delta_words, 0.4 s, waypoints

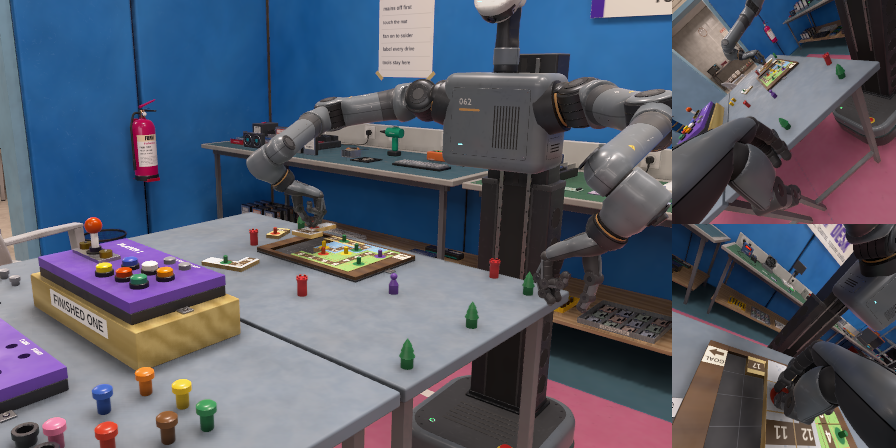R -68 428 1683, 15 99 5, 93 -16 33, 0, tips 17 42 122, 25 58 125, 6 50 122, -14 43 56. L 396 392 1007, -1 100 0, 65 1 -76, 34, tips 17 -21 123, 26 -72 125, 6 -72 125, -13 -40 66. Base. Camera 511, 0 25 97, 100 0 0

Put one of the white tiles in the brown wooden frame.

R left 6 down 23 away 5 tipaway 0t504521489i498481492m500499500r500499500 L right 0 tipaway 0 open 1t500500500i500500500m500500500r500500499 B500500500
